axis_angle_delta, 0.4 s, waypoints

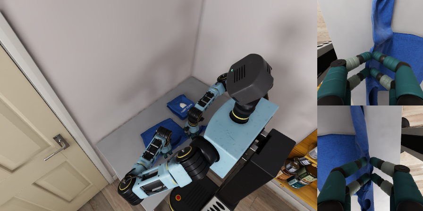R 268 -68 147, -2 1 -100, -99 16 2, 0, tips 19 -9 129, 19 6 128, -19 8 128, -19 -8 128. L 298 146 147, -1 0 -100, 99 -11 -1, 0, tips 19 11 129, 19 -5 127, -19 -7 128, -19 7 128. Base. Camera -25 480 1146, 48 -44 -76, -69 -72 -2

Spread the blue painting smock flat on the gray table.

right position: 0.0 -0.1 0.0; rotation: -0.29 -0.51 0.81 1.4; thumb: 0.0 1.7 -0.8; index: 0.0 -2.3 -1.4; middle: 0.0 -2.5 -1.5; ring: 0.0 2.5 -1.5
left position: 0.0 0.1 0.1; rotation: 0.16 -0.51 -0.84 1.5; thumb: 0.0 -1.8 -0.9; index: 0.0 2.0 -1.2; middle: 0.0 2.3 -1.5; ring: 0.0 -2.5 -1.5
base: 0.0 0.0 0.0
